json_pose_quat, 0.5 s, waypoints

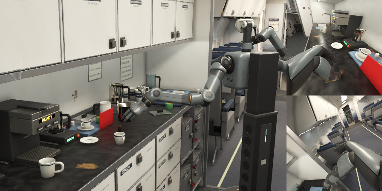R 371 -298 463, 81 43 -40, 46 -89 -2, 96, tips 17 -13 122, 29 106 123, 6 107 125, -18 107 121. L 61 933 88, 52 39 -76, 59 -80 0, 35, tips 17 -21 124, 26 -72 125, 6 -73 125, -13 -40 67. Base. Camera -1721 1887 664, 84 -50 -21, -51 -86 0
{"right": {"position": [0.371, -0.298, 0.463], "rotation": [0.139, -0.814, -0.191, -0.530], "gripper": 0.096, "thumb": [0.017, -0.013, 0.122], "index": [0.029, 0.106, 0.123], "middle": [0.006, 0.107, 0.125], "ring": [-0.018, 0.107, 0.121]}, "left": {"position": [0.061, 0.933, 0.088], "rotation": [0.110, -0.890, -0.293, -0.331], "gripper": 0.035, "thumb": [0.017, -0.021, 0.124], "index": [0.026, -0.072, 0.125], "middle": [0.006, -0.073, 0.125], "ring": [-0.013, -0.040, 0.067]}, "base": [0.000, 0.000, 0.000]}

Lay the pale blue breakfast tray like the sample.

{"left": {"position": [0.086, 0.953, 0.040], "rotation": [0.111, -0.891, -0.292, -0.329], "index": [0.025, -0.072, 0.125], "ring": [-0.013, -0.040, 0.066]}}
